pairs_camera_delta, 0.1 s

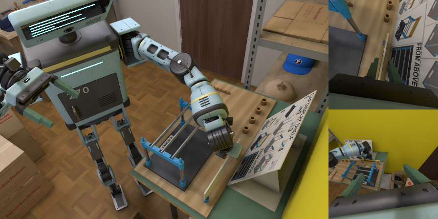R -275 -4 654, 83 54 15, -30 66 -69, 110. L 255 163 950, 37 33 87, 79 37 -48, 27. Base. Camera 937, -10 -71 -70

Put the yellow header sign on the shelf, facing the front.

R: position x=+0 y=+0 z=+0 | L: position x=+1 y=+4 z=+4
